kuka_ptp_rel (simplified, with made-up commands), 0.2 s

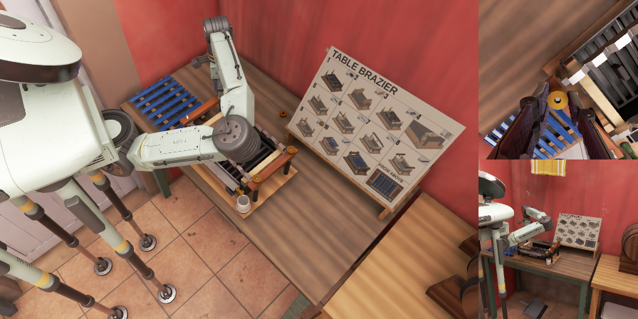R joints 43 111 -74 116 115 -94 102, 605 140 171, 0 0 -100, -42 -91 0, 25. Torso joints 619. Base. Camera 281 -621 1022, 25 48 -84, 89 -46 0

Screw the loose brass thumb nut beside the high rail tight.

PTP_REL {A1 -0.39, A2 -0.36, A3 0.09, A4 -0.09, A5 -0.33, A6 -0.40, A7 24.36}
GRIP(20.9)
